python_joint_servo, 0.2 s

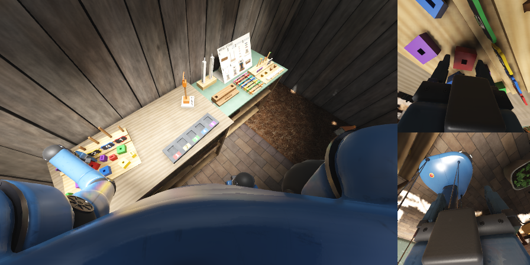R joints -9 -48 135 0 -86 9, 150 -204 856, 1 0 -100, 0 -100 0, 94. L joints 52 24 70 0 -94 14, 389 611 851, 0 0 -100, 92 -40 0, 63. Torso joints 741. Base. Camera 94 -9 1648, 47 -7 -88, -14 -99 0
right.servo_j([-0.161, -0.840, 2.351, 0.000, -1.505, 0.162])
right.gripper.move(0.094)
left.servo_j([0.906, 0.420, 1.220, -0.004, -1.640, 0.250])
left.gripper.move(0.063)
torso.move(0.741)
base.move(0.000, 0.000, 0.000)

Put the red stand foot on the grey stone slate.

left.servo_j([0.906, 0.422, 1.180, -0.004, -1.599, 0.250])
